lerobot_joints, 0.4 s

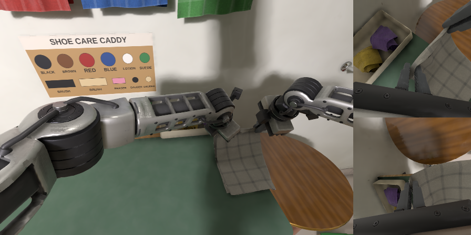R joints 69 70 -76 102 -114 64 128, 515 -368 883, 46 -2 -89, -89 5 -46, 6. L joints 84 -20 -99 52 -112 52 -166, 521 -238 884, 44 -37 -82, -86 -44 -26, 12. Torso joints 377. Base. Head -10 37. Camera 126 -15 1265, 79 -14 -60, -17 -98 0
{"right_j1.pos": 68.8, "right_j2.pos": 69.9, "right_j3.pos": -75.6, "right_j4.pos": 101.6, "right_j5.pos": -114.4, "right_j6.pos": 63.8, "right_j7.pos": 128.4, "right_grip.pos": 5, "left_j1.pos": 84.4, "left_j2.pos": -19.8, "left_j3.pos": -99.4, "left_j4.pos": 51.6, "left_j5.pos": -112.1, "left_j6.pos": 52.2, "left_j7.pos": -165.9, "left_grip.pos": 11, "t1.pos": 377.4, "forward.pos": 0.0, "left.pos": 0.0, "turn_left.pos": 0.0, "pan.pos": -10.0, "tilt.pos": 37.0}

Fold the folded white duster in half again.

{"right_j1.pos": 67.0, "right_j2.pos": 68.2, "right_j3.pos": -76.2, "right_j4.pos": 99.1, "right_j5.pos": -116.4, "right_j6.pos": 61.0, "right_j7.pos": 128.5, "right_grip.pos": 6, "left_j1.pos": 82.0, "left_j2.pos": -21.4, "left_j3.pos": -100.6, "left_j4.pos": 47.1, "left_j5.pos": -112.7, "left_j6.pos": 49.9, "left_j7.pos": -167.4, "left_grip.pos": 9, "t1.pos": 377.4, "forward.pos": 0.0, "left.pos": 0.2, "turn_left.pos": 0.0, "pan.pos": -10.0, "tilt.pos": 37.0}
